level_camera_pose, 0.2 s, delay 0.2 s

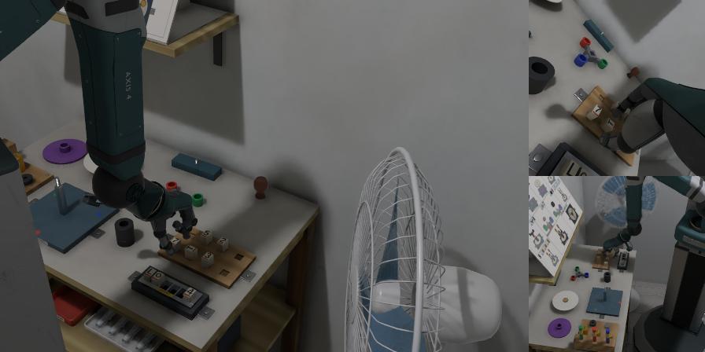R -127 724 783, 11 99 -3, 51 -3 86, 19, tips 15 23 125, 15 71 126, 6 43 74. Camera 785, 3 59 81, 100 -4 0
R468681446511599497551497586019t500500500i500500500m500500500

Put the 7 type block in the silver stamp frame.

R465683453507600499551498586019t501500500
